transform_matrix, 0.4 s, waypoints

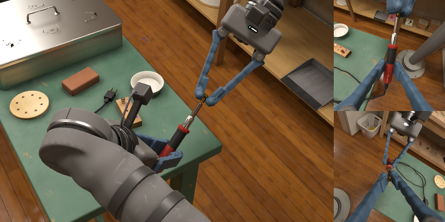R 552 99 1086, 31 64 -70, 92 -3 38, 6. L 592 184 1002, -31 -64 -70, -90 44 0, 19. Camera 451 641 1627, 21 -65 -73, -94 -34 4
right matrix: -0.224 0.923 0.314 0.552 0.764 -0.034 0.644 0.099 0.605 0.384 -0.698 1.086; gripper: 0.006
left matrix: -0.310 -0.898 -0.311 0.592 -0.632 0.439 -0.638 0.184 0.710 -0.001 -0.704 1.002; gripper: 0.019

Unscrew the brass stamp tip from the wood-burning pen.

right matrix: -0.853 0.418 0.312 0.552 0.513 0.564 0.646 0.099 0.094 0.712 -0.696 1.087; gripper: 0.000
left matrix: -0.309 -0.898 -0.312 0.592 -0.633 0.439 -0.638 0.184 0.710 0.000 -0.704 1.002; gripper: 0.000
